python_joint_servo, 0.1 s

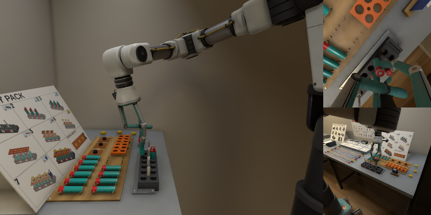R joints 66 59 -86 113 82 -90 -136, 434 -301 96, -25 -3 -97, -95 -18 25, 43, tips 0 53 154, 13 6 202, -14 7 202. Torso joints 519. Base. Camera 405 304 351, -8 -98 -21, -100 7 5
arm.servo_j([1.143, 1.030, -1.496, 1.970, 1.435, -1.564, -2.379])
arm.gripper.move(0.043)
arm.move_thumb(0.000, 0.053, 0.154)
arm.move_index(0.013, 0.006, 0.202)
arm.move_middle(-0.014, 0.007, 0.202)
torso.move(0.519)
base.move(0.000, 0.000, 0.000)

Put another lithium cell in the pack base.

arm.servo_j([1.122, 1.089, -1.518, 2.113, 1.312, -1.521, -2.495])
arm.gripper.move(0.028)
arm.move_index(0.008, 0.005, 0.200)
arm.move_middle(-0.008, 0.005, 0.200)
base.move(0.000, 0.000, 0.001)
